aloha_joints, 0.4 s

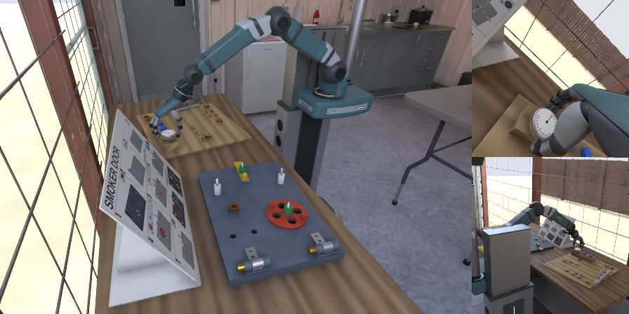R joints 90 49 75 20 0, 72 -709 75, 0 1 -100, -1 -100 -1, 66, tips 15 6 124, 24 87 126, 6 87 125. Torso joints 630. Base. Camera 1078 -796 581, -80 29 -53, 33 94 1
[1.576, 0.851, 1.307, 0.343, 0.003, 0.68, 0.015, 0.006, 0.124, 0.024, 0.087, 0.126, 0.006, 0.087, 0.125, 0.630, 0.000, 0.000, 0.000]

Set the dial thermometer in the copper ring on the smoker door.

[1.575, 0.860, 1.308, 0.330, 0.003, 0.66, 0.015, 0.009, 0.124, 0.024, 0.085, 0.126, 0.006, 0.084, 0.125, 0.630, 0.000, 0.000, 0.000]
